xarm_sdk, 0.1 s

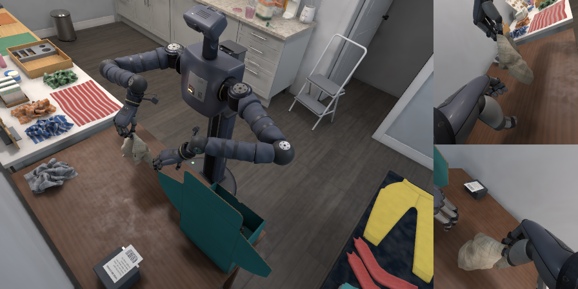R 499 6 262, -1 6 -100, 97 23 0, 0, tips 14 39 123, 21 49 125, 3 47 123, -13 46 122, -28 49 109. L 440 185 181, 2 -12 -99, -66 74 -11, 62, tips 15 -8 124, 21 -85 125, 4 -86 125, -13 -86 121, -27 -87 110. Base. Camera 868 768 1057, -55 -44 -71, -70 71 11
right.set_servo_cartesian([499.2, 5.9, 261.7, 179.9, -3.5, 103.4])
right.set_gripper_position(0)
right.move_thumb(14.1, 38.8, 122.7)
right.move_index(21.4, 49.0, 125.3)
right.move_middle(2.7, 47.5, 122.9)
right.move_ring(-12.7, 46.4, 121.7)
right.move_little(-28.0, 49.4, 109.4)
left.set_servo_cartesian([439.9, 185.1, 180.6, -173.8, -3.6, -138.9])
left.set_gripper_position(552)
left.move_thumb(14.9, -8.3, 124.2)
left.move_index(20.6, -85.4, 124.9)
left.move_middle(4.0, -85.8, 125.2)
left.move_ring(-12.6, -86.2, 121.4)
left.move_little(-27.4, -87.5, 109.7)
base.move(0.0, 0.0, 0.0)

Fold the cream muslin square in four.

right.set_servo_cartesian([502.0, 14.5, 299.4, 180.1, -2.4, 101.9])
right.set_gripper_position(1)
right.move_thumb(20.6, 75.8, 101.2)
right.move_index(18.0, 24.4, 111.7)
right.move_middle(4.7, 40.1, 118.8)
right.move_ring(-12.7, 46.5, 121.8)
right.move_little(-27.9, 49.3, 109.4)
left.set_servo_cartesian([433.1, 194.8, 186.5, -171.4, -3.1, -141.5])
left.set_gripper_position(554)
left.move_thumb(15.0, -7.5, 124.0)
left.move_index(20.5, -85.3, 125.0)
left.move_middle(4.3, -85.1, 124.8)
left.move_ring(-12.6, -86.3, 121.4)
left.move_little(-28.0, -89.4, 108.9)
